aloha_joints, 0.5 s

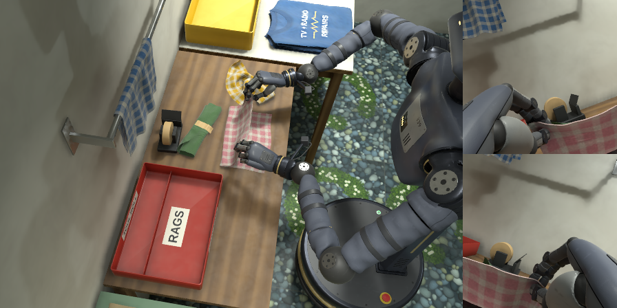R joints 16 64 -49 106 108 22 -31, 559 -260 890, 63 42 -65, 72 0 69, 0, tips 15 41 122, 23 55 125, 6 55 124, -10 43 56, -22 42 51. L joints 45 26 -85 101 -41 -56 112, 567 -41 890, 63 -42 -65, -72 1 -70, 0, tips 16 -43 123, 24 -55 125, 6 -55 124, -10 -43 56, -22 -42 51. Torso joints 706. Base. Camera 554 766 2099, 3 -54 -84, -99 -11 3
[0.784, 0.449, -1.489, 1.763, -0.707, -0.973, 1.957, 0.00, 0.016, -0.043, 0.123, 0.024, -0.055, 0.125, 0.006, -0.055, 0.124, -0.010, -0.043, 0.056, -0.022, -0.042, 0.051, 0.279, 1.116, -0.864, 1.848, 1.885, 0.388, -0.544, 0.00, 0.015, 0.041, 0.122, 0.023, 0.055, 0.125, 0.006, 0.055, 0.124, -0.010, 0.043, 0.056, -0.022, 0.042, 0.051, 0.706, 0.000, 0.000, 0.000]

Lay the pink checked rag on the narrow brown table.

[0.694, 0.452, -1.537, 1.738, -0.885, -0.986, 2.056, 0.01, 0.016, -0.050, 0.121, 0.023, -0.050, 0.123, 0.006, -0.051, 0.122, -0.010, -0.042, 0.056, -0.021, -0.041, 0.052, 0.153, 1.102, -0.879, 1.837, 1.681, 0.516, -0.413, 0.00, 0.016, 0.046, 0.121, 0.022, 0.052, 0.124, 0.006, 0.053, 0.123, -0.010, 0.043, 0.056, -0.021, 0.041, 0.052, 0.707, 0.000, 0.000, 0.000]
